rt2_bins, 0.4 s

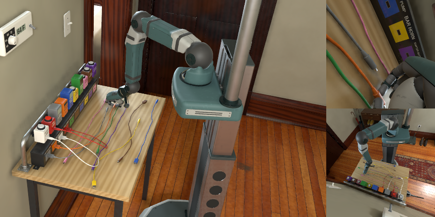R 422 -369 -1, -12 -39 -91, 95 -30 0, 1, tips 18 34 106, 19 56 108, 6 44 67. Base. Camera 364 1462 1216, -10 -83 -55, -99 4 11

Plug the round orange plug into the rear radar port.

0 128 128 131 128 128 128 255 129 131 127 129 125 126 128 129 125 128 128 128
